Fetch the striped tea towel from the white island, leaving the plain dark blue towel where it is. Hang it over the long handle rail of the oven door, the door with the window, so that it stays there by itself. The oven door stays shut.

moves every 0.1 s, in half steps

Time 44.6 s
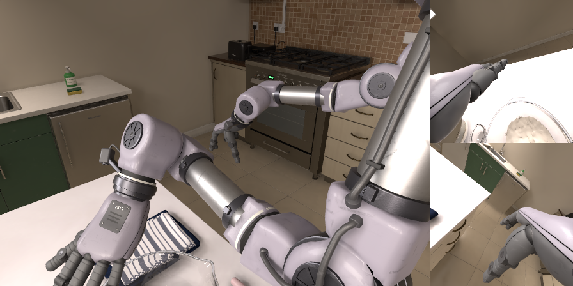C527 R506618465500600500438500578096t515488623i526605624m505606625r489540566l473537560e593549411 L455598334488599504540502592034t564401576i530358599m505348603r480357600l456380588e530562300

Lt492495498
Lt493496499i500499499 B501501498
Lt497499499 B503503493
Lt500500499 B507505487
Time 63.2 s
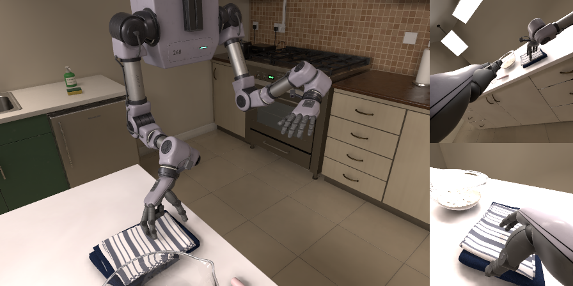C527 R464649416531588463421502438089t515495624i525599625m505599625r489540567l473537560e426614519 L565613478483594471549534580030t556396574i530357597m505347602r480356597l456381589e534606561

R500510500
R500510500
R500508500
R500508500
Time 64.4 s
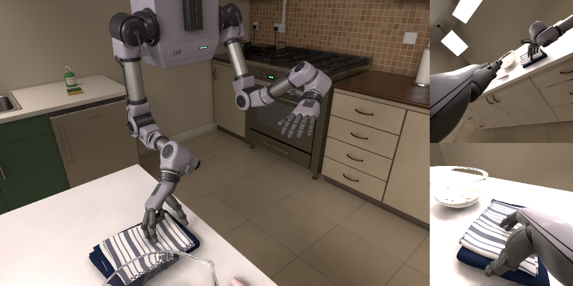C527 R464653416531588463421501438089t515495624i525599625m505599625r489540567l473537560e426614520 L565613478483594471549534580030t556396574i530357597m505347602r480356597l456381589e534606561

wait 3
R498502499t500502500i500498500m500498501
R497502497t500504501r500500499
R495502496t500511502i500495501m500494501r500500498l500500498
R495502496t500502500i500498500m500498500r500500499l500501500
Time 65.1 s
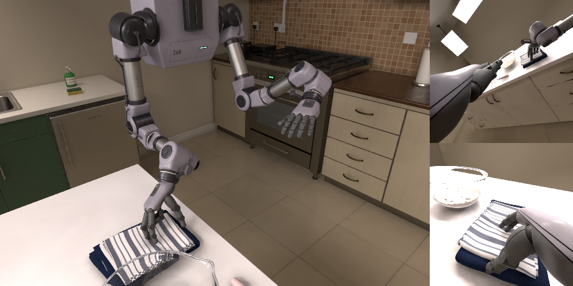C527 R463653416531588463421501438078t515502626i525595626m505595626r489540565l473537559e426614519 L565613478483594471549534580030t556396574i530357597m505347602r480356597l456381589e534606561

R495502496t500501499i500496500m500496500r500500501l500500501
R495502496m500496500r500500501l500500501
R495502496t500502500i500497500m500495500
R495502495t500504500i500497500m500495500
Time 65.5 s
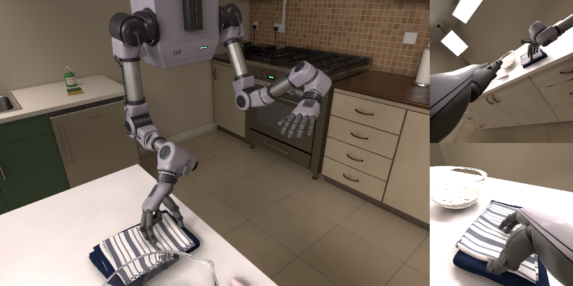C527 R462653415531588463421501438074t515502625i525592626m505590625r489540566l473538560e424614518 L565613478482594471549534580030t556396574i530357597m505347602r480356597l456381589e534606561

R495502496t500504500i500497500m500495500
R497502497t500503500i500497500m500495500
R497502497t500504500i500497500m500495500
R495502496i500495500m500495500
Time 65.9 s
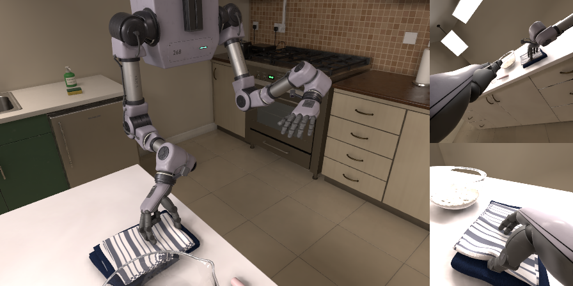C527 R461653414531588463421501438065t515506625i524588626m505585625r489540566l473538560e424614517 L565613478483594471549534580030t556396574i530357597m505347602r480356597l456381589e534606561

R495502496t500504500m500495500
R497502497t500505500i500496500m500495501
R497502497i500496500m500495501
R495500496t500505500i500495500m500495500
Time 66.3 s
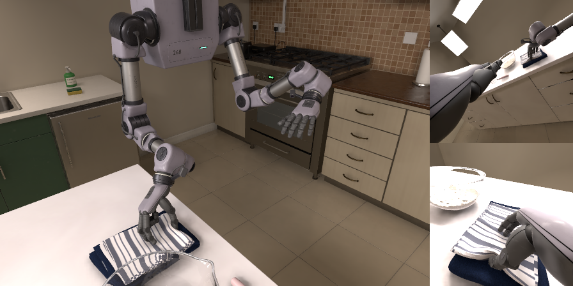C527 R460653413531588463421502438056t515511625i524583626m505580626r489540566l473538560e422614517 L565613478483594471549534580030t556396574i530357597m505347602r480356597l456381589e534606561

R495502496i500496500m500494500
R497502497t500505500i500495500m500494500
R497502497i500495500m500495500
R495502496t500505500i499494500m500495500
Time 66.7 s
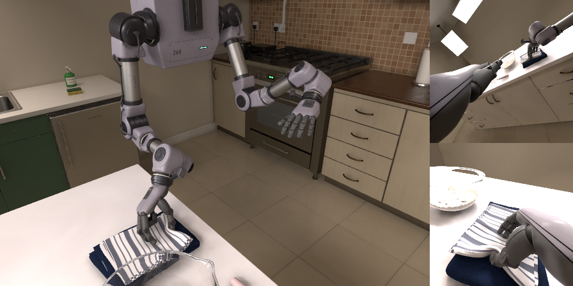C527 R458653412531588463421502438044t516516625i523576626m505574625r489540566l473538560e421614516 L565613478482594471549534580030t556396574i530357597m505347602r480356597l456381589e534606561

R495502496i499494500m500495500
R497502497t499506500i499494500m500495500
R497502497i499494500m500495500
R497502497t500506500i499494500m500495500
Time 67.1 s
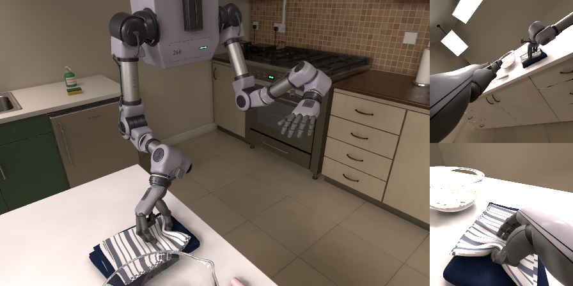C527 R457653411531588463421502438032t515521625i522568626m505569625r489540566l473538560e420614515 L565613478482594471549534580030t556396574i530357597m505347602r480356597l456381589e534606561

R495500496t500506500i500495500m500495500
R495500496t500506500i500495500m500495500
R497502497t500506500i500496500m500495500
R497502497t500506500m500496500
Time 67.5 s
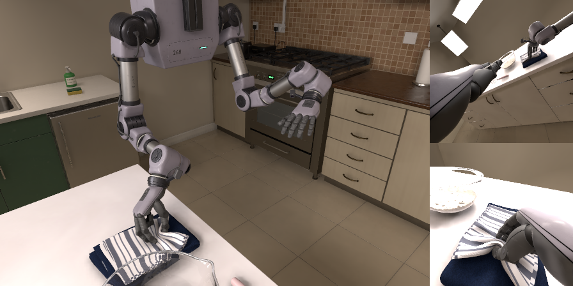C527 R456653410531588463421502438020t515528625i522562626m505564626r489540566l473538560e419613514 L565613478482594471549534580030t556396574i530357597m505347602r480356597l456381589e534606561

Rt500504499i500497499m500498499
Rt501511497i499492498m500494498r500500498l500500498
Rt502517495i499489497m500491497r500500497
R500502500t502519493i499489496m500490496r500500497l500500497
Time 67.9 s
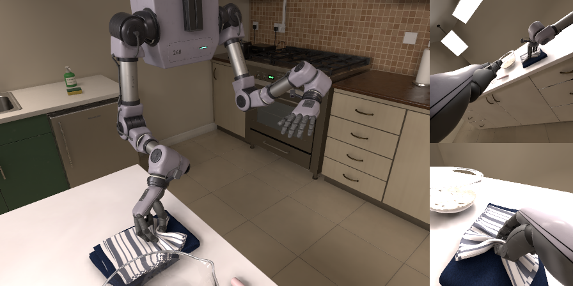C527 R456653410531588463421502438006t516536623i521557625m505558624r489540564l473538558e419613514 L565613478483594471549534580030t556396574i530357597m505347602r480356597l456381589e534606561

Rt501517494m500492497r500500497
Ri499490497m500492497r500500497l500500498
Rr500500497l500500498
Rt502517494m500492497r500500497l500500498
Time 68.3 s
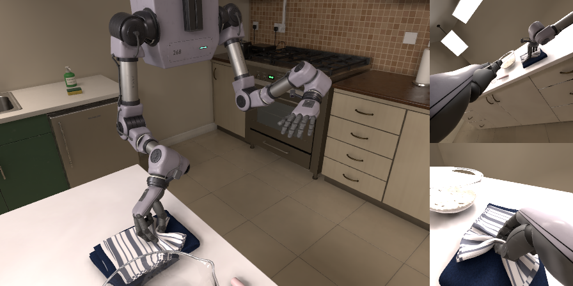C527 R456653410531588463421502438005t515537623i521557625m505557624r489540560l473538555e419613514 L565613478483594471549534580030t556396574i530357597m505347602r480356597l456381589e534606561

Ri499489496m500492497r500501497l500500498
Rm500491497l500501498
Rt502518493i499488496r500501498l500501498
Rm500491496r500501498l500501498
Rt502519493r500501499
Ri499488495m500491496r500502499l500501499
hold
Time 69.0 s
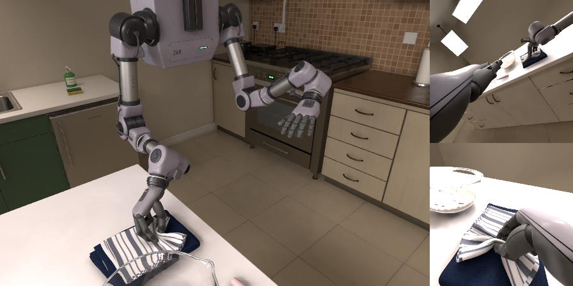C527 R456653410531588463421502438005t515536624i521556625m505557625r488543556l472539551e419613514 L565613478482594471549534580030t556396574i530357597m505347602r480356597l456381589e534606561

R500500500l500501499
R499488498
R497472497m500491496
R493454494
